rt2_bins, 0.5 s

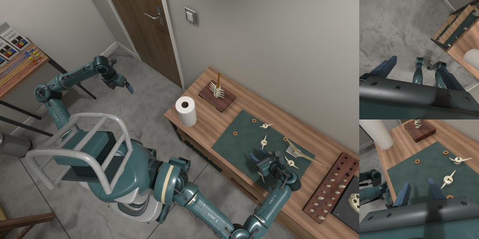R 297 -550 110, 52 54 -66, 71 -70 -1, 47. L 418 214 252, 0 0 -100, 0 -100 0, 110. Base. Camera 63 -352 1032, 31 24 -92, 30 -94 -14

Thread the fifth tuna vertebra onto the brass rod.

0 81 82 103 127 128 167 147 128 128 128 128 128 128 0 128 128 128
